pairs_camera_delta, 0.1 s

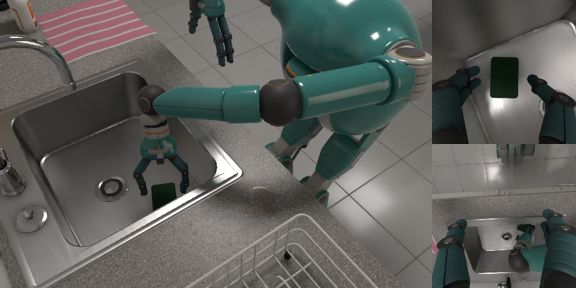R -18 -246 972, -1 65 76, 56 63 -53, 126, tips 0 -75 146, 12 74 147, -12 74 147. L -134 112 1023, 5 91 40, -99 10 -10, 82, tips 0 50 146, 12 -49 147, -12 -49 147. Camera 1671, 1 -65 -76

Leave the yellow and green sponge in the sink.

R: position x=+0 y=+0 z=+0 | L: position x=+1 y=-34 z=-40 rotation rx=+0.0 ry=+0.1 rz=-0.1 grip=+3 thumb thumb_x=+0 thumb_y=+1 thumb_z=+0 index index_x=+0 index_y=-2 index_z=+0 middle middle_x=+0 middle_y=-1 middle_z=+0
